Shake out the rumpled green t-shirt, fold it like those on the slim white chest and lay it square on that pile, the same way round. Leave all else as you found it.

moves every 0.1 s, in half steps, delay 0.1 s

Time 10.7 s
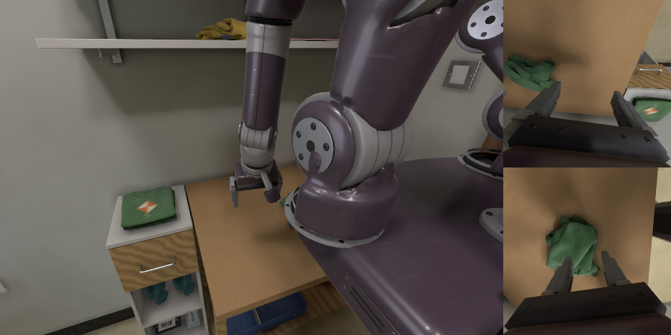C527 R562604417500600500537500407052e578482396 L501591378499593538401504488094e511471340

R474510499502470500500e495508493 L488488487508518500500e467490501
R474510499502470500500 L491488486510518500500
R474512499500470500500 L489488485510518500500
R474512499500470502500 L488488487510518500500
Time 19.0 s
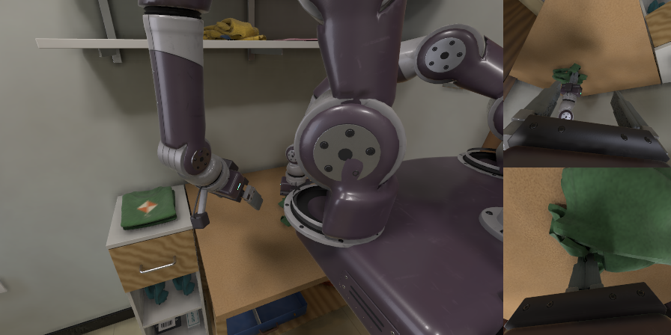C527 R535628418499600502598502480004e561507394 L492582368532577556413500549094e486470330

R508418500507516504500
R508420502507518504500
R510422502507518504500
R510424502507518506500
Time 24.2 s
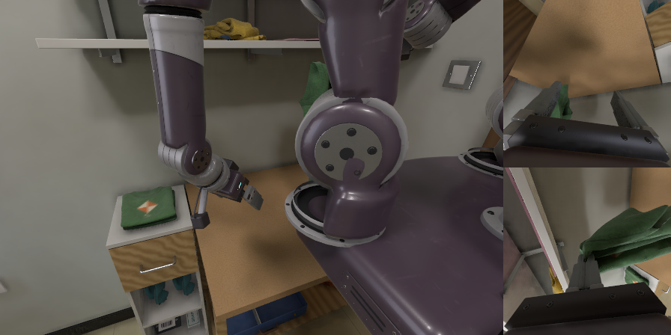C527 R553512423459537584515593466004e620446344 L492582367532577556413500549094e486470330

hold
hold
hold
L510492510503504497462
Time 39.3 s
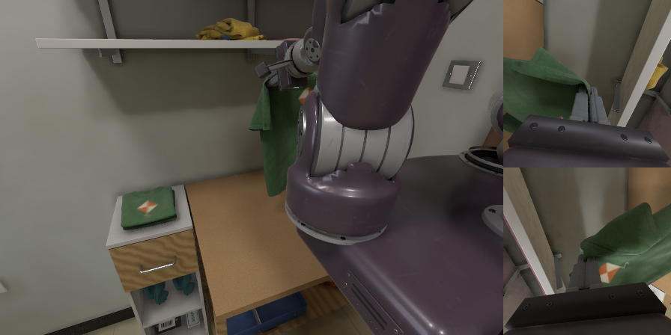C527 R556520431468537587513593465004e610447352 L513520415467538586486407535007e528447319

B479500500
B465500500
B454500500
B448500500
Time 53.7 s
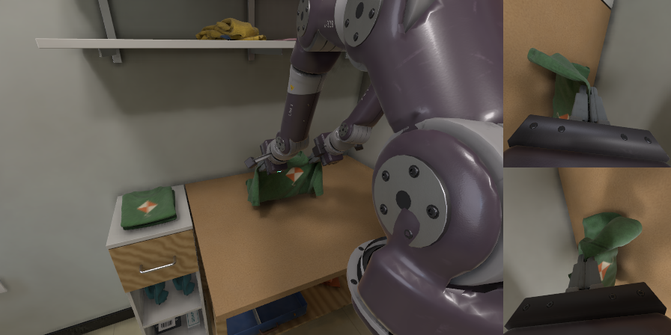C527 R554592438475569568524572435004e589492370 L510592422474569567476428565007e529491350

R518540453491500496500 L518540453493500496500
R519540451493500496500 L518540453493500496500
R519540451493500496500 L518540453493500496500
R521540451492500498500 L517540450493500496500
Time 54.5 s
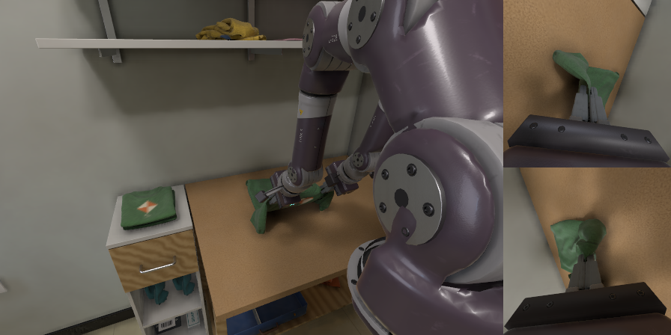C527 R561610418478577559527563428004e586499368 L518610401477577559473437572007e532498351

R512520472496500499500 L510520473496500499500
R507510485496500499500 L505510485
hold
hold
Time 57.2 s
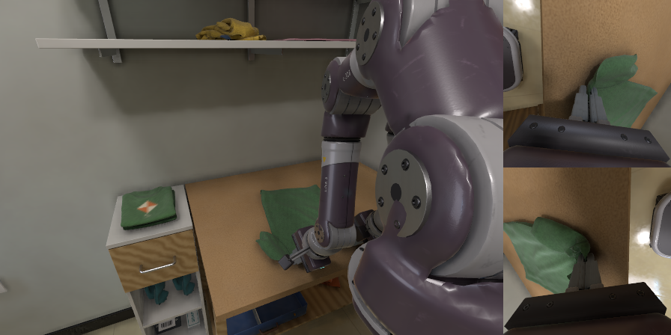C527 R574632383482586548530551419004e580514359 L531633367483587546469450581007e541515351

R503502497e487504514 Le498500498
hold
hold
hold
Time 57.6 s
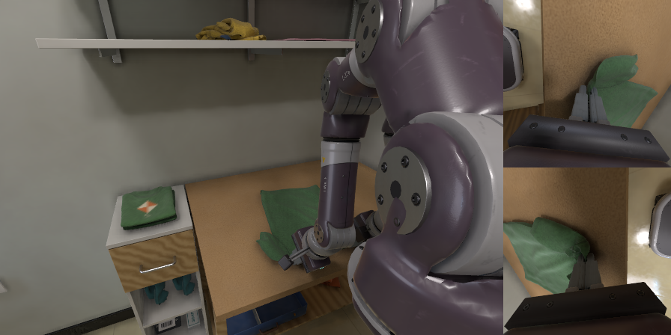C527 R574633383482586547530551419004e578514361 L531633367483587546469451581007e541515351

hold
hold
R502496498498500500529 L500494498500500502526
R503490497 L500488498
R503490497 L502486498
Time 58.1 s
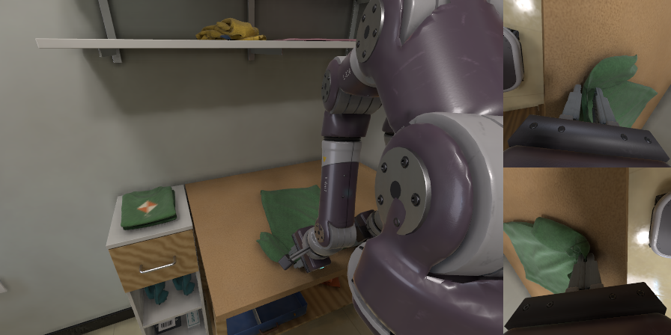C527 R574632383482586547530550419032e578513361 L531632367482587546469450581033e542514351

R500488498 L502488498
R506488493 L502490492502500500500
R511488486 L502488482
R515478479498502500500 L503476474498498500500
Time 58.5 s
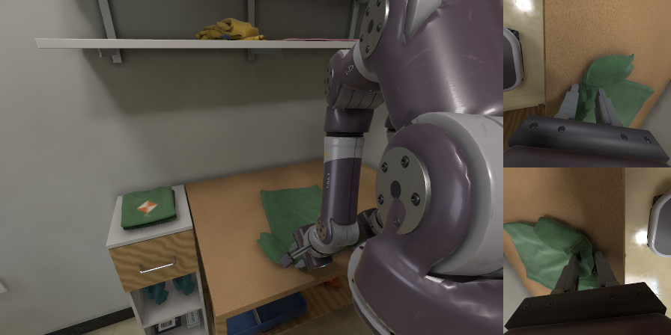C527 R575630381482587547531550419033e578511360 L531630365482587547470450581033e542512350

R518464475496504499500 L504464472498496498500
R515456479493510503500 L502456472497490493500
R512452484492516507500 L497452475498484491500
R508456491492522509500 L494454482500478490500
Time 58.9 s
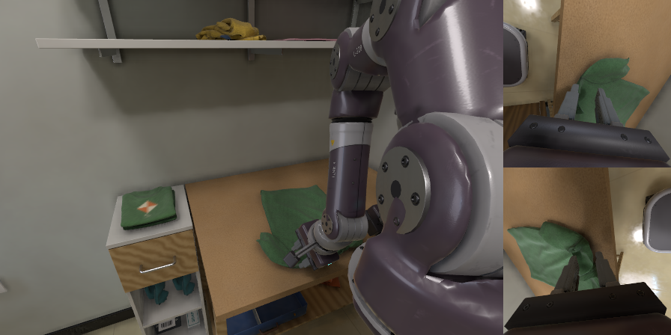C527 R578622377483588544525547415033e579504359 L532622360483588544463452580033e543505348

R504460499494528509500 L492460490502474488500
R503464503494530511500 L491462494503472486500
R503464503494528511500 L491464494503472486500
R506466501496528511500 L493466492502472488500
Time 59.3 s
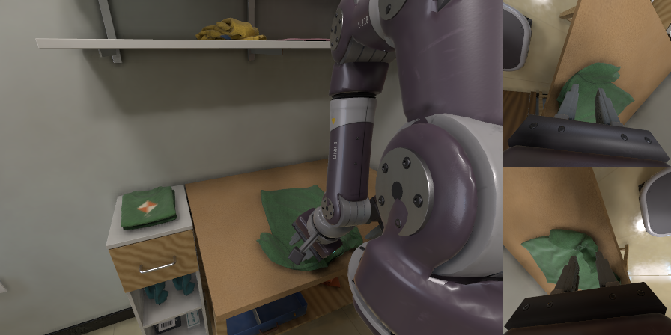C527 R579612377485589542501543410033e583492356 L529612357483589542442456569033e540493344

R507468504496528511500 L493466494502472488500
R507468504494528511500 L493468494503472486500
R507470504494528511500 L493470496505472487500
R509472508494528511500 L492470498504472489500
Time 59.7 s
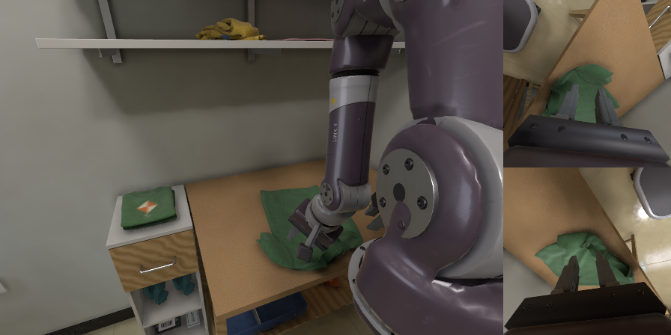C527 R581605378486590541478538410033e588484355 L528605356483590541425461553033e538485340

R510472508494528511500 L493472496502472488500
R510472508496528511500 L492474498502472488500
R510474508496528509500 L490474498502474488500
R510478508494528509500 L490476500503474486500
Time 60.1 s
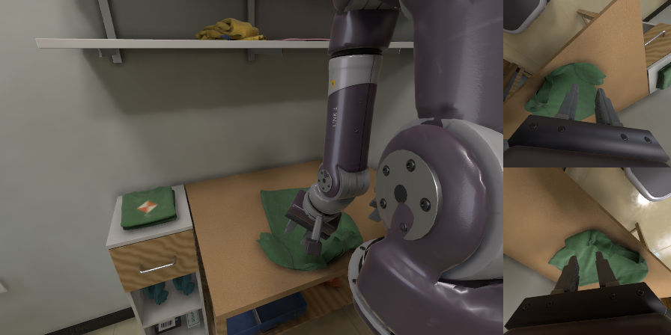C527 R583600381487591540456531416033e593478354 L526599356482590539412468535033e536478336

R510480510494528511500 L491478502503472486500
R512478513496528511500 L491480504502472488500
R514480513496528511500 L491480504502472488500
R514484513494528511500 L491482506505472487500
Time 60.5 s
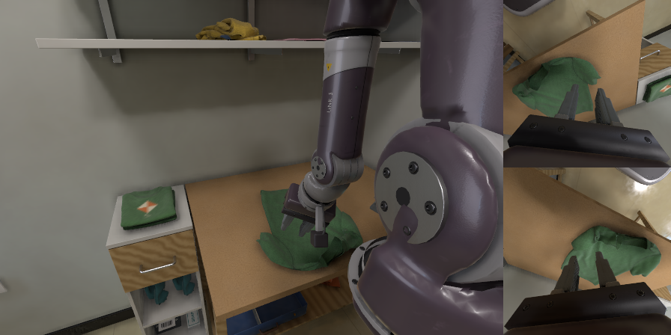C527 R586595384488591539437523426033e598474354 L524595357483591537404477514033e533473332

R513484515494528511500e528488492 L488484508505472487500
R515486517496528511500e534492485 L488486508502472488500e489486494
R515488515496528511500e530496486 L488486510502472488500
R515488517494528511500 L487488514502472488500
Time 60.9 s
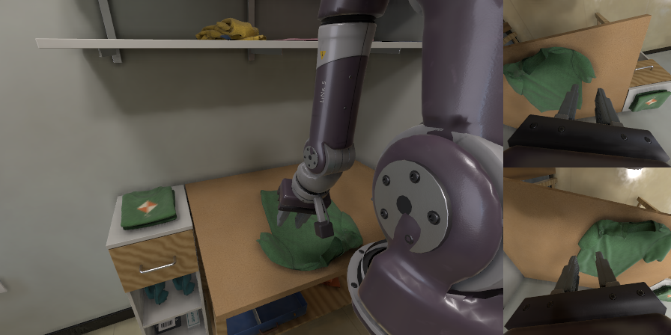C527 R589593387488592537421513441033e605472352 L521592359484592536401486492033e531470330

R516490520494528511500 L486492516502472488500
R516494522494528511500 L486494517505472487500
R516496522494526511500 L484496517505474487500
R513496517496522507500 L486496516502480490500
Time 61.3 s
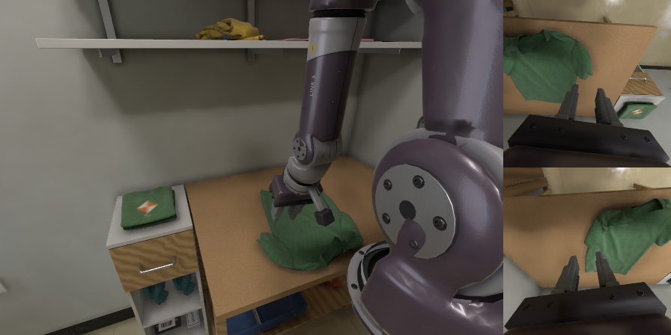C527 R592591392487593535410504456033e609472352 L518591363486592535404495474033e529470329

R510496510499516506500 L492496510501484494500
R505498505
R502498500500502500500 L498498500
hold
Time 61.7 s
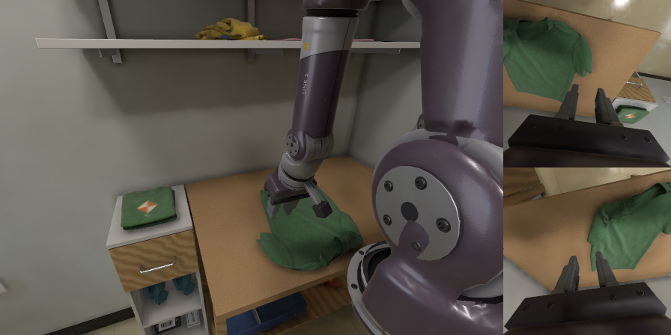C527 R593591394487593535406500465033e612473350 L516590365486593535406499465033e528470329

R500500498
hold
R502498500
R501498504502502500500
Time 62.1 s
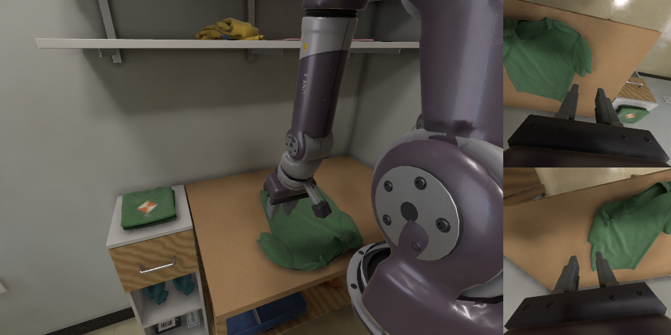C527 R593591395488593535406500465033e612474350 L516590365486593535406499465033e528470329

R499496512502504500500
R498496520504506501500
R498496528506508501500
R499496535506508499500
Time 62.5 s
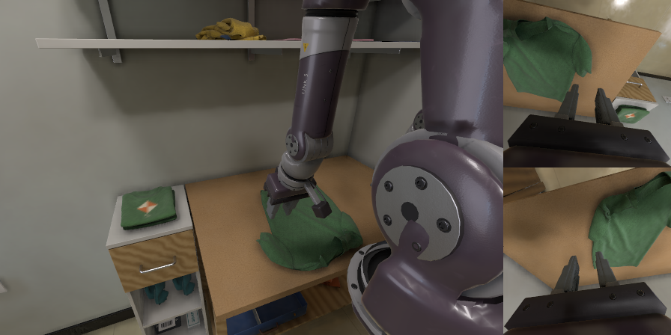C527 R593591399488592538405501469033e611474353 L516590365486593535406499465033e528470329

R500496537505510497500
R503498542505514495500
R507500544507516495500
R509504543505516495500
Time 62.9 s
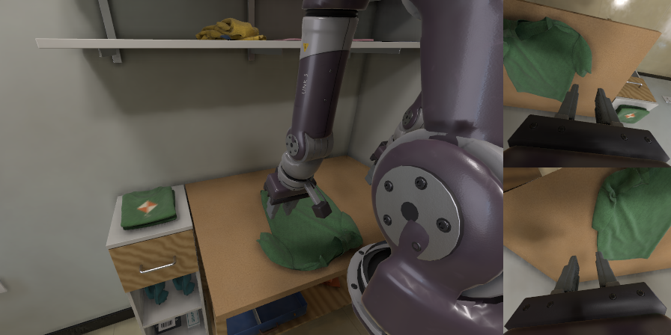C527 R594591409495591542402504479033e607474361 L516590365486593535406499465033e528470329

R512506539502518492500
R513510533498520491500
R513516525496520491500
R512522519493520492500
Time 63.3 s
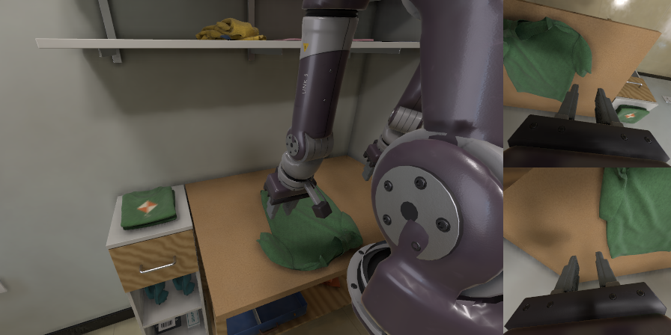C527 R596593416505591541401509491033e604475368 L516590365486593535406499465033e528470329

R508524512489518494500
R503526505485518495500
R497530497482516498500
R488532491481514502500
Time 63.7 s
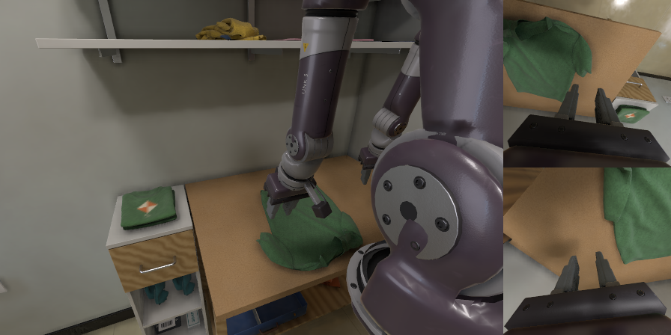C527 R598599418515594529401514504033e600480376 L516590365486593535406499465033e528470329

R480530488480514506500
R474530486480512508500
R472528488481510510500
R470524487485508513500
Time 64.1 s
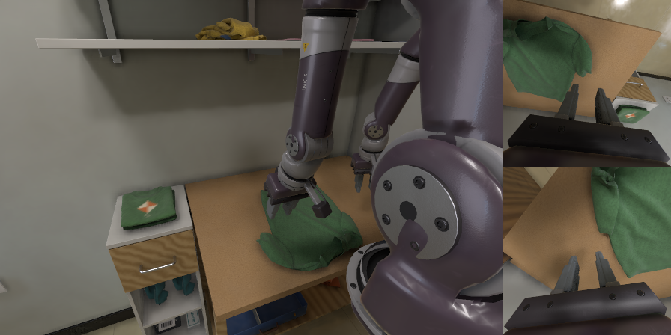C527 R592607415512599511401510512033e598488381 L516590365486593535406499465033e528470329

R468520487487506514500
R471516490489504512500
R475512493491504512500
R481508494494502511500
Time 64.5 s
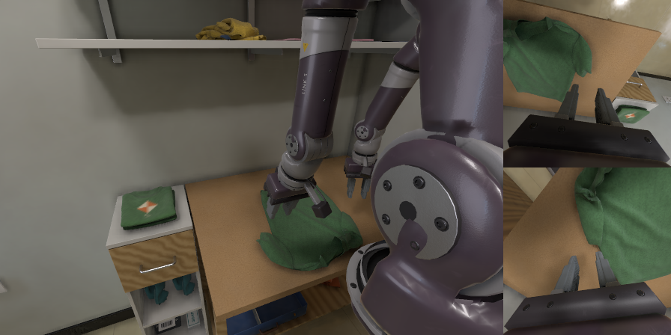C527 R585611413503600502401503516033e597492383 L516590365486593535406499465033e528470329

R488504498497502505500
R494502499
R498498498500500502500
hold
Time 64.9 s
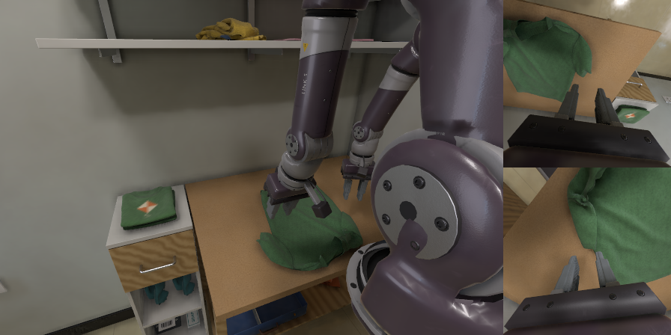C527 R584612413500600500401500516033e597493383 L516590365486593535406499465033e528470329

hold
hold
L499510506497498497510
L493522513491496494500
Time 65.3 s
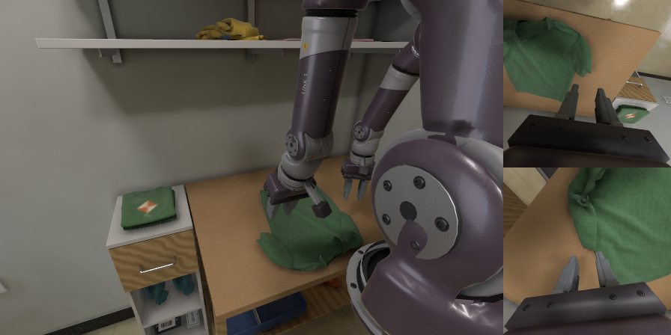C527 R584612413500600500401500516033e597493383 L516591365486593535406499465034e528470329

L487536522483496492500
L484542527479494492500
L486538526481494492500
L490530518485496493500
